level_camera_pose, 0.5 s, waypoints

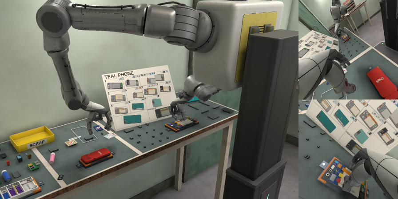R 170 664 1383, 11 98 -13, -62 17 77, 14, tips 16 30 122, 18 72 123, 7 47 80, -11 43 72. L -211 601 1137, 0 100 0, -77 0 -63, 63, tips 12 -11 134, 25 -91 135, 6 -90 135, -11 -43 72. Base. Camera 697, 1 37 93, 100 -2 0
R542666596511598487438517577014t500500500i500500500m500500500r500500500 L447650534500600500423500437063t500500500i500500500m500500500r500500500 B500500500

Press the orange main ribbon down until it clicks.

R540669594510599487438516577014t500499500 L447650534500600500423500437064
